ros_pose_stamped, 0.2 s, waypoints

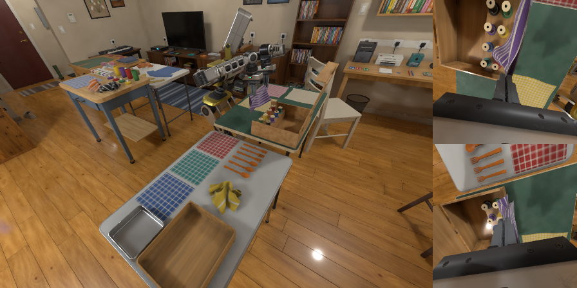R 402 -249 252, 16 0 -99, -99 -4 -16, 2. L 397 -75 250, 17 -6 -98, -98 -4 -17, 2. Base. Camera 899 -1179 728, -52 57 -63, 78 63 -7
right_pose: {position: {x: 0.4022, y: -0.2494, z: 0.2519}, orientation: {x: -0.718, y: 0.691, z: -0.057, w: 0.058}}
right_gripper: {position: 0.0023}
left_pose: {position: {x: 0.3967, y: -0.0754, z: 0.2502}, orientation: {x: -0.717, y: 0.691, z: -0.081, w: 0.039}}
left_gripper: {position: 0.0023}
base: {forward: 0.0000, left: 0.0000, turn_left: 0.000}

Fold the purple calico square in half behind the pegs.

right_pose: {position: {x: 0.4369, y: -0.2450, z: 0.2518}, orientation: {x: -0.717, y: 0.690, z: -0.072, w: 0.074}}
right_gripper: {position: 0.0056}
left_pose: {position: {x: 0.4314, y: -0.0709, z: 0.2501}, orientation: {x: -0.715, y: 0.690, z: -0.100, w: 0.055}}
left_gripper: {position: 0.0045}
